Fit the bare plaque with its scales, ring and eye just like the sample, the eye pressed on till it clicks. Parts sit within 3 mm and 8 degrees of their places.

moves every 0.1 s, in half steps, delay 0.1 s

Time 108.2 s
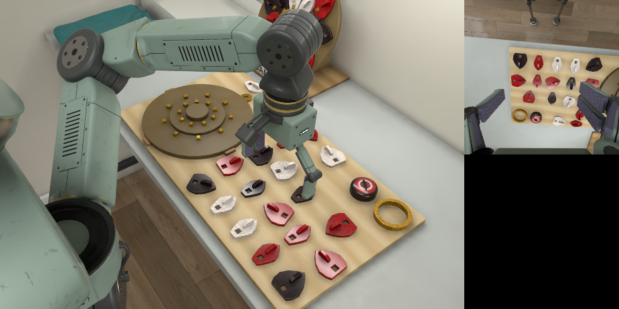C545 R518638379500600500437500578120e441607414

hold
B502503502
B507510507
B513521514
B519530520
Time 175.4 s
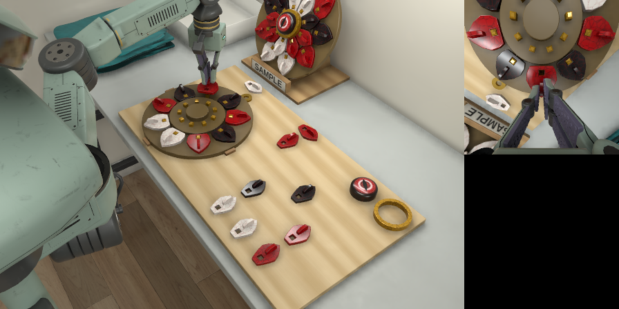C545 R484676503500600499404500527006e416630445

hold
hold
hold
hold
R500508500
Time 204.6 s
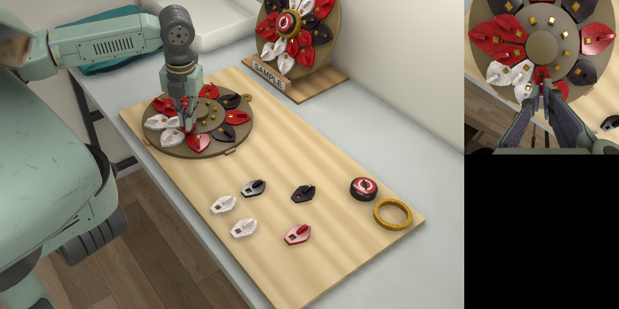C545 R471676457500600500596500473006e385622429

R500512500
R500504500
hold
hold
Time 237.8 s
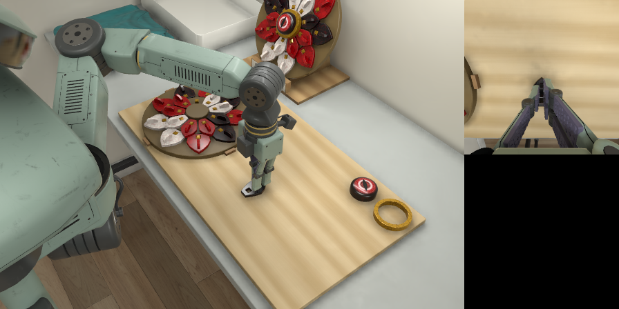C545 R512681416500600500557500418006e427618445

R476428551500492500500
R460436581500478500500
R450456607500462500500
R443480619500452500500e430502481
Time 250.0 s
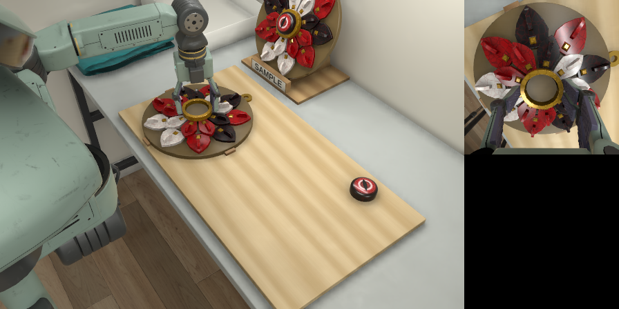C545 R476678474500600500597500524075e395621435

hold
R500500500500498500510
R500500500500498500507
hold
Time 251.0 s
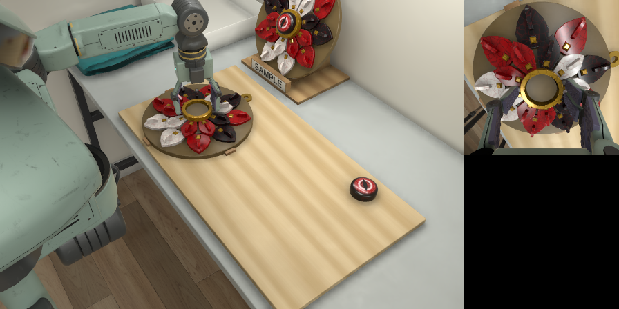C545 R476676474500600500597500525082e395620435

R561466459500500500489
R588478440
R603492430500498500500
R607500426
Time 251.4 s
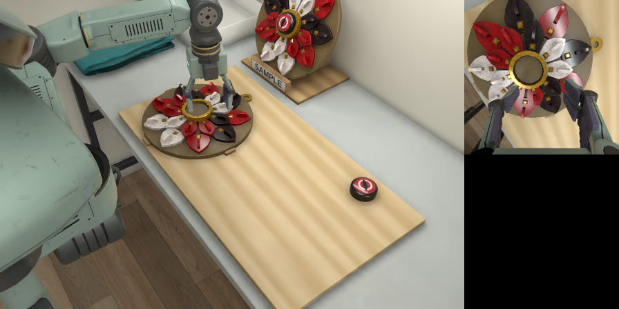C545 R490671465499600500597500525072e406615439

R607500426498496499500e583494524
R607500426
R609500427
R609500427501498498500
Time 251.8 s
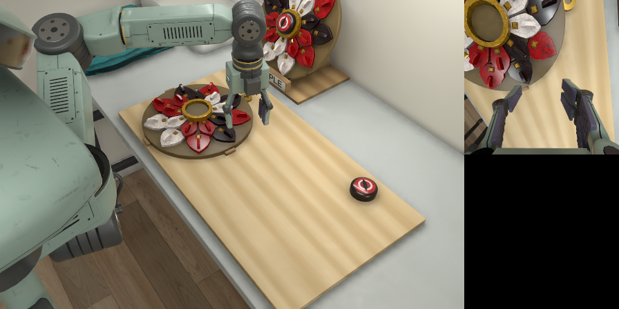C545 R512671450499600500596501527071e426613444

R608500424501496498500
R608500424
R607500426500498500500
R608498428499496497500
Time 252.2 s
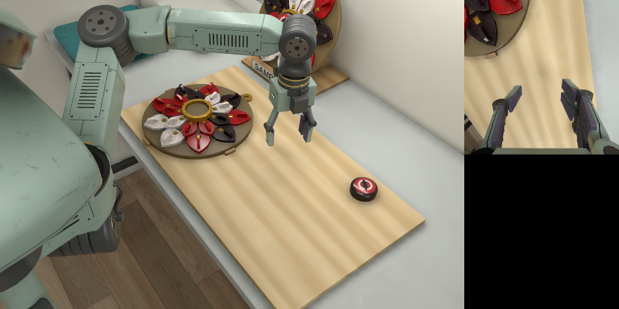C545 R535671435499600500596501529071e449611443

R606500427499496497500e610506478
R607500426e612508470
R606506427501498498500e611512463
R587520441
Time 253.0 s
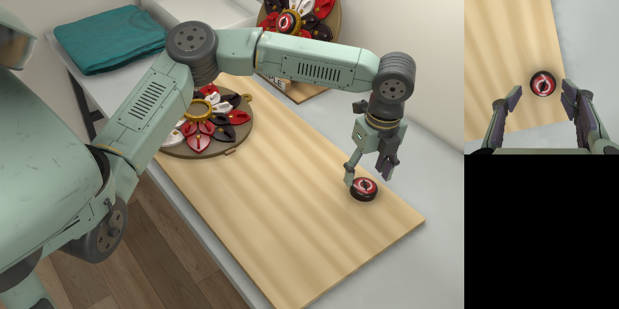C545 R570677411500600500595500532071e482616433

hold
hold
hold
hold
R500512500
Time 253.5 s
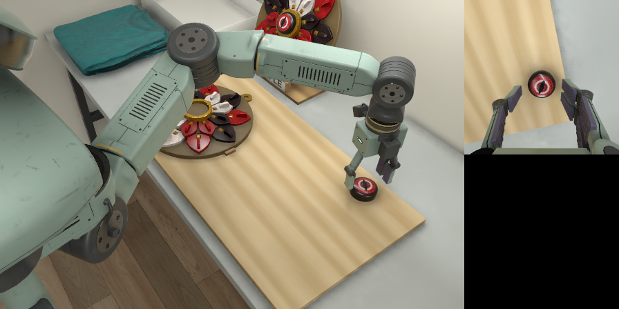C545 R570678412500600500595500532071e482616434

R500524500
R500528500
R502520501500500500476
R500512500
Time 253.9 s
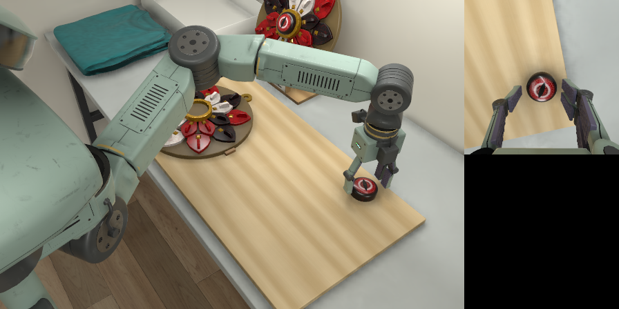C545 R570682412500600500595500532071e482618434

R500508500
hold
hold
hold
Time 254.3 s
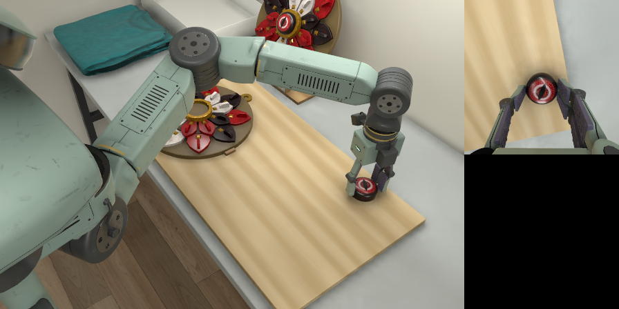C545 R570683412500600500595500532057e482618434

R499490502
R496474502
R480446514
R457426531500504500500
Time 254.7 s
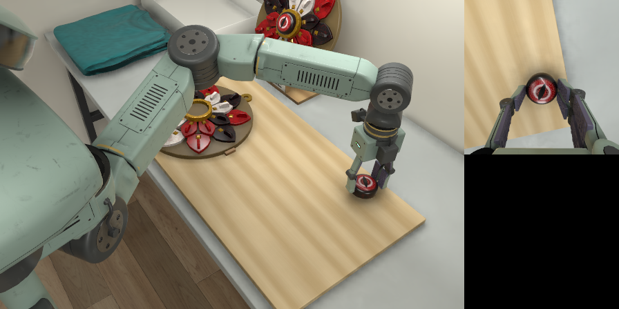C545 R568678413500600500595500532057e480616435

R427432550499514502500
R404456567499524502500
R393482574499530502500
R386492578499532502500
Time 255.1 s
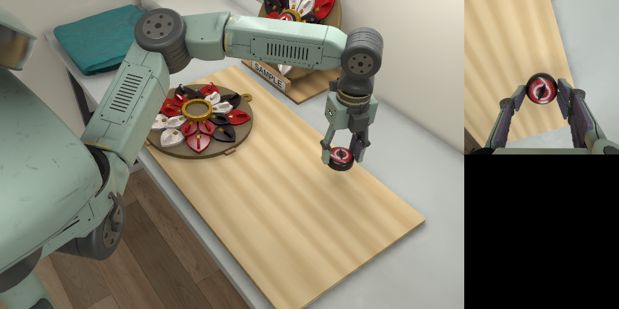C545 R550668425501600500598499518057e461611441

R387498576499534502500e385514528
R390500575499534502500e389520521
R388502579501536503500e386522513
R390500575500534500500
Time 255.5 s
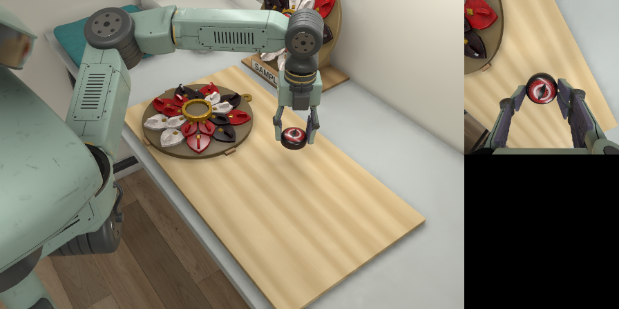C545 R527668440500600500600500493057e437614445

R390502575500534500500
R388500579501534503500
R389500577501536503500
R390500575499534502500
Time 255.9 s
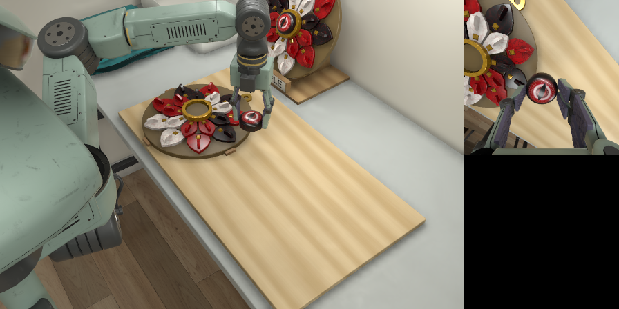C545 R504668456500600500595500469057e415618443

R391502573500534500500
R395502574502534501500
R408508565502530501500
R424514551499524502500
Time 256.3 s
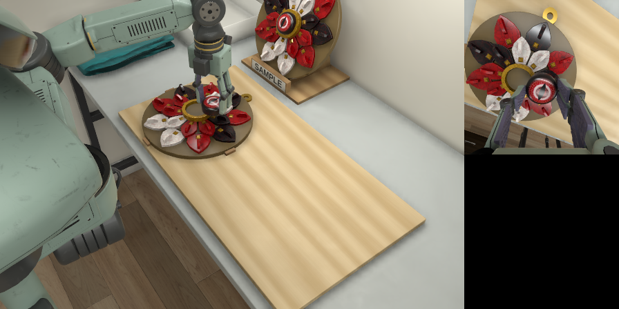C545 R482668470501600500585499447057e399623438

R455518530
R483516513502504501500
R498510503502502501500
hold
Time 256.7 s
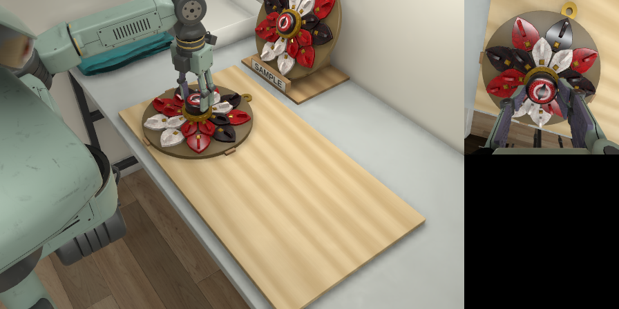C545 R476672474500600500582500442057e395625436

hold
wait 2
R499506497
R499514497
R498516499
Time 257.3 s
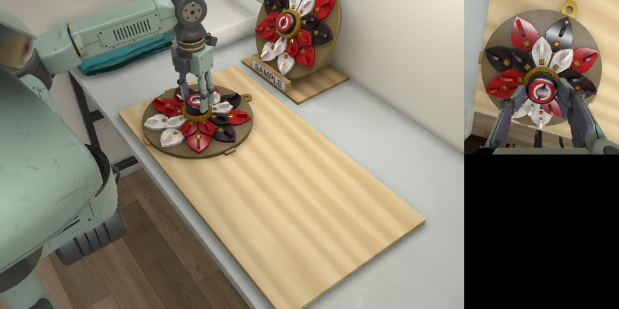C545 R476673474500600500582500442057e395626436

R500514500
R500508500
hold
hold
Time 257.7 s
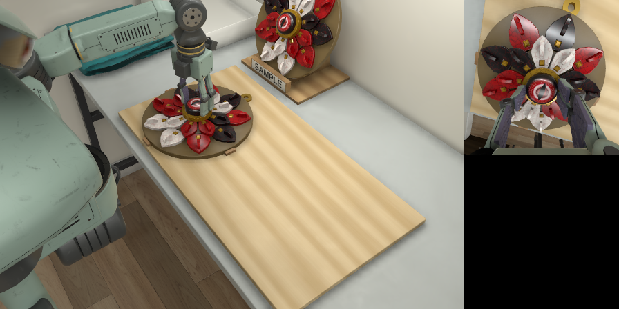C545 R476675474500600500582500442057e395627436

R500510500
R500518500
R500524500
R500530500
hold
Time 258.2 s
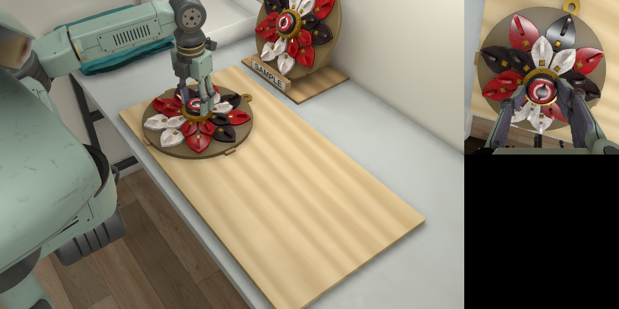C545 R476675474501600501582500442057e395627436

R500530500
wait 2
R501518498
R501508498
R501502498
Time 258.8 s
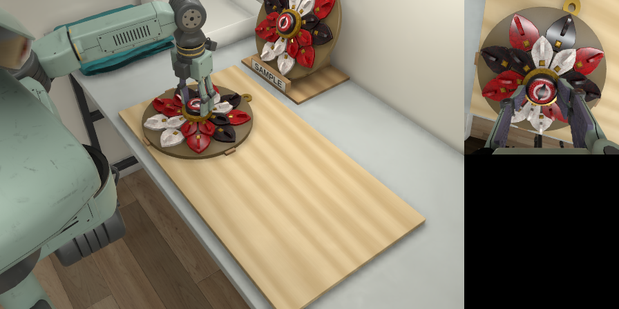C545 R476675474500600501582500442057e395627436

R500496500e499508502
Re501508503
hold
R501494498
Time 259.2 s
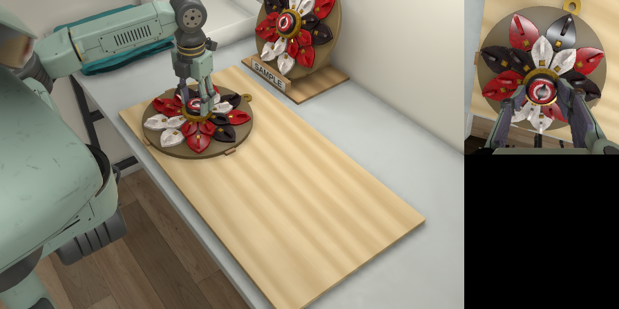C545 R476675474500600500582500442057e395628437

hold
hold
R500498500500500500500
hold
hold
hold
R500500500
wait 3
R500500500500500500511
hold
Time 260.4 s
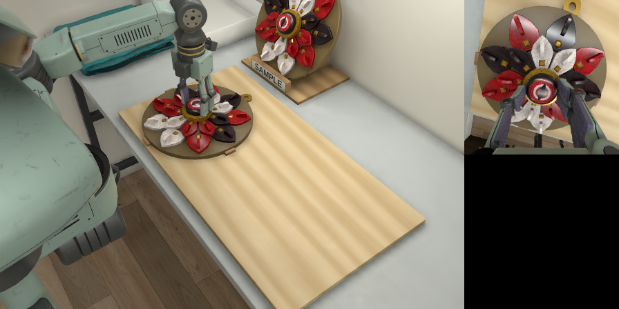C545 R476675474500600500582500442057e395628437

hold
hold
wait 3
R500498500
R500492500
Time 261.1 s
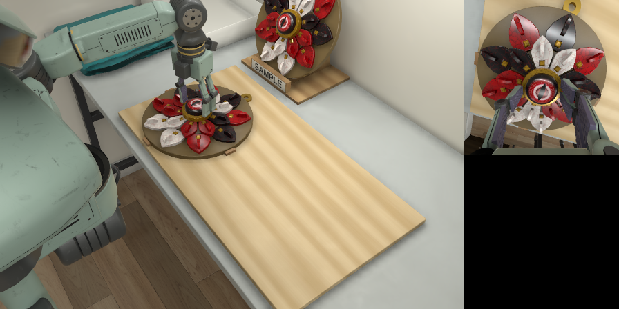C545 R476675474500600500582500442068e395628437

R501478498500500500540
R502454501500500500540e505468496
R504428505500500500540e512436491
R510406510500500500540e524424491
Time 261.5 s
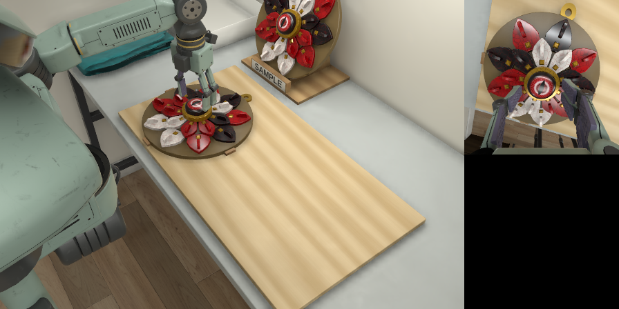C545 R476666475500600500582500442079e396621436

R516394516500500500540
R521402519500500500533
R520416521
R516444516500500500500
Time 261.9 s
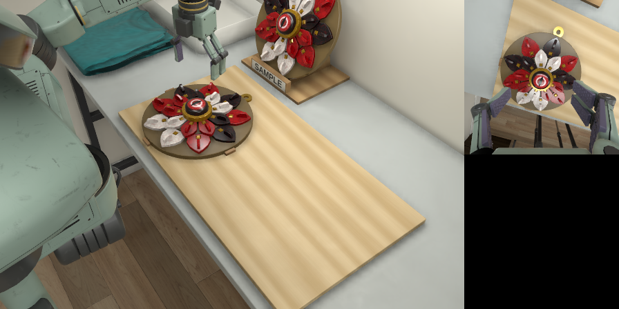C545 R480646478500600500582500442113e404609436

R509470508
R502490504
hold
hold
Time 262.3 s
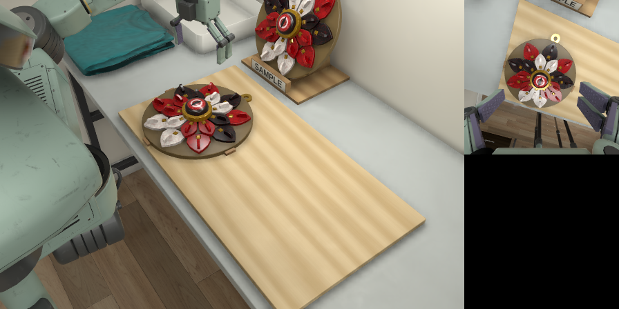C545 R481642480500600500582500442120e407607436

hold
hold
hold
R501502503
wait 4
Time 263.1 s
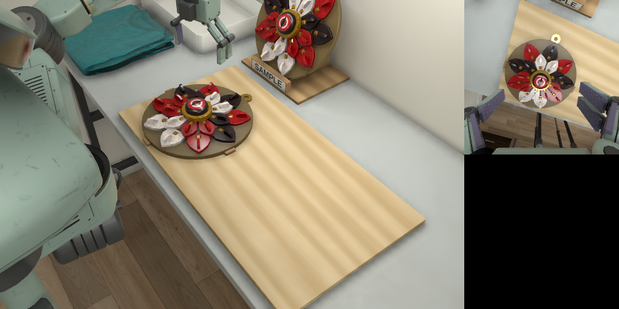C545 R481642480500600500582500442120e407608436

hold
hold
hold
hold
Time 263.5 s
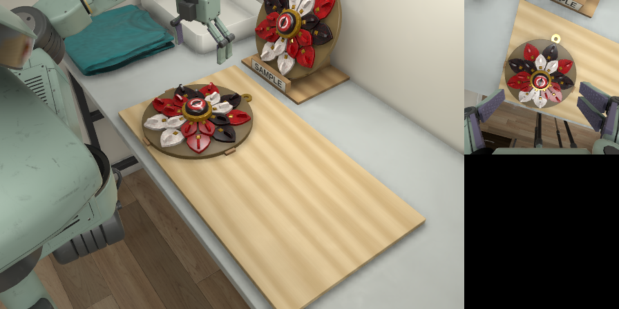C545 R481642480500600500582500442120e407608436

hold
hold
hold
hold
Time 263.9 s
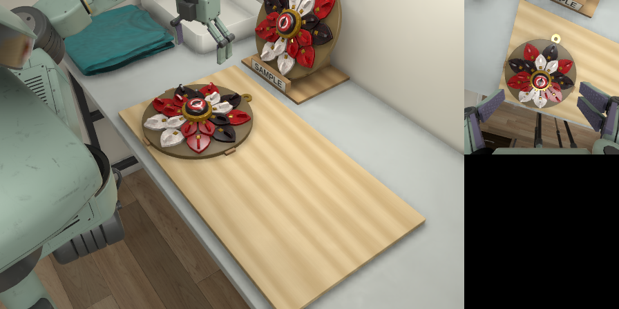C545 R481642480500600500582500442120e407608436

done
